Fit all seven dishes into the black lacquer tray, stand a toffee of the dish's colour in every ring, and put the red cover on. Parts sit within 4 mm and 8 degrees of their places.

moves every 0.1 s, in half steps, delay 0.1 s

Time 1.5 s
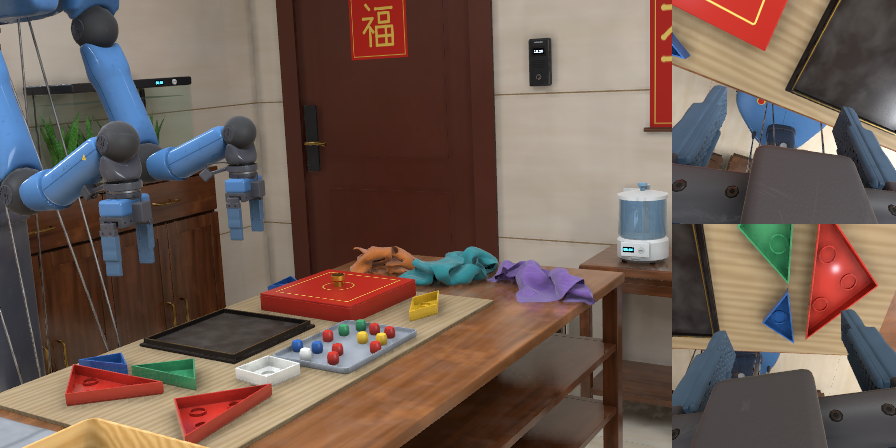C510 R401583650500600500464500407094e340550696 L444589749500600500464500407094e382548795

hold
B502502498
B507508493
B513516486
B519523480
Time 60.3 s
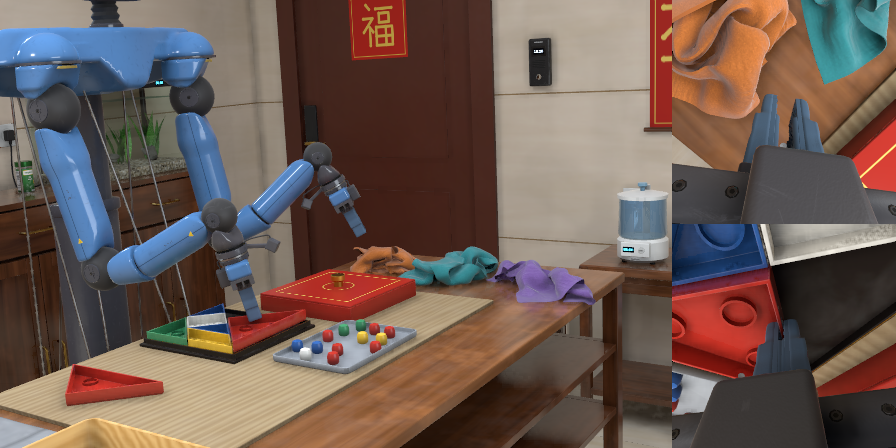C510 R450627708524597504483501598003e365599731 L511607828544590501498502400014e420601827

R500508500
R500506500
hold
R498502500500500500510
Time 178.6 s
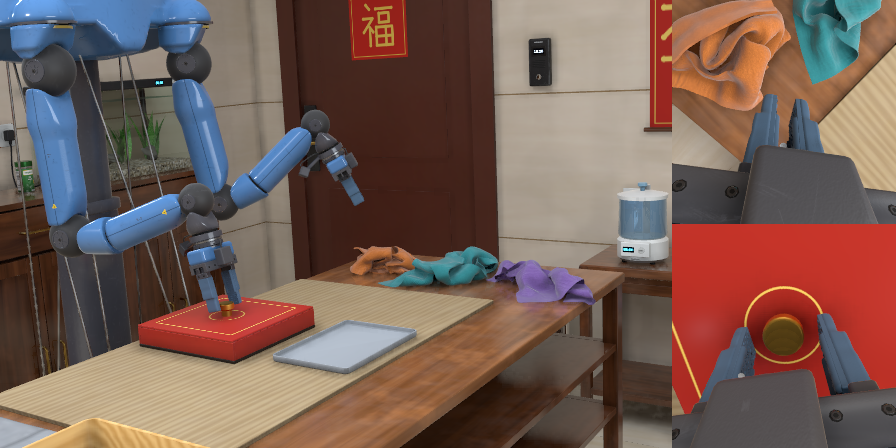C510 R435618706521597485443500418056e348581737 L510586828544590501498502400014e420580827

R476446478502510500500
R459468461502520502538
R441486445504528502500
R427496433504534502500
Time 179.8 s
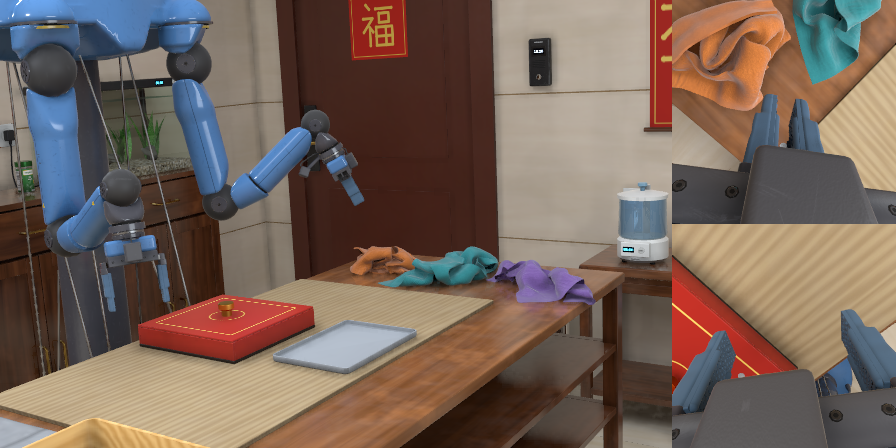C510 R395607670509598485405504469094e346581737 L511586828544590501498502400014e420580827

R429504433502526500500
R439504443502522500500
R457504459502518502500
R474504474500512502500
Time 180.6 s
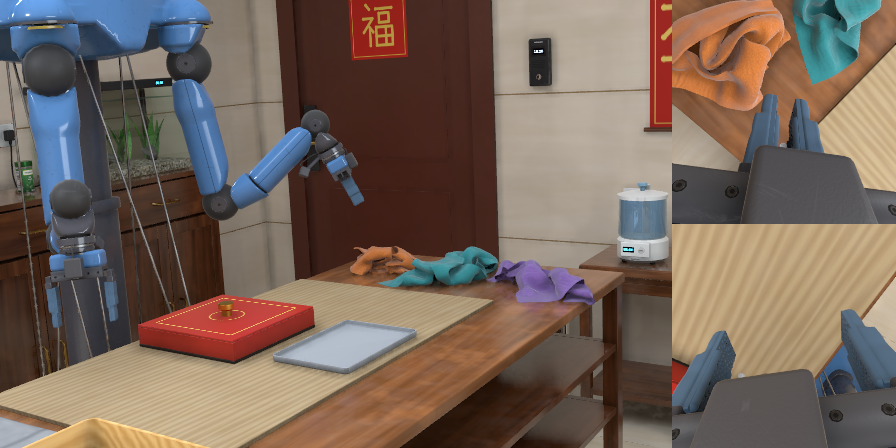C510 R376608652505599486400504495094e348580730 L511586828544590501498502400014e420580827

hold
hold
hold
hold
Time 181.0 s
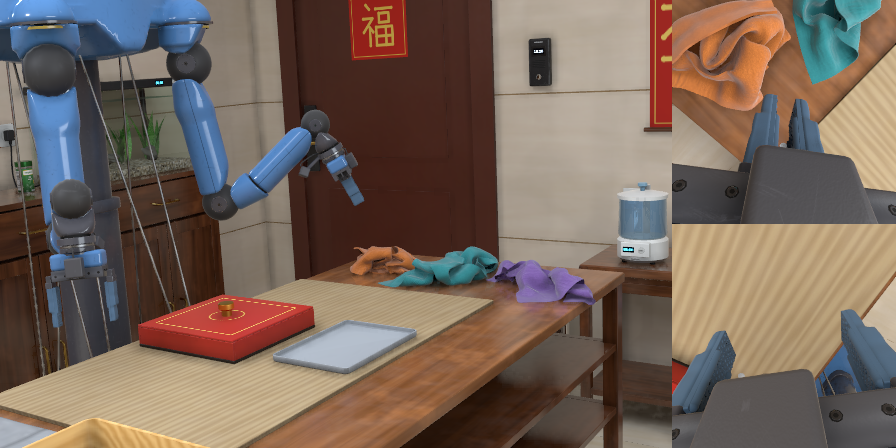C510 R376608652505599486400504494094e348580730 L510586828544590501498502400014e420580827

hold
hold
hold
hold
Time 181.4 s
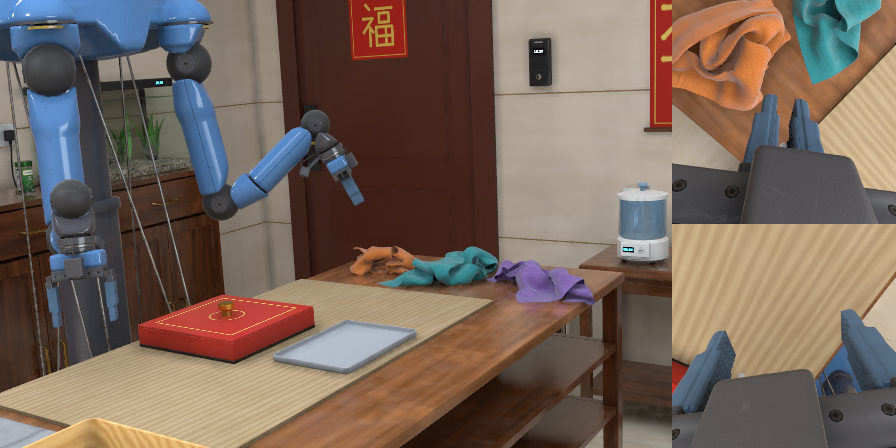C510 R376608652505599486400504494094e348580730 L510586828544590501498502400014e420580827

done
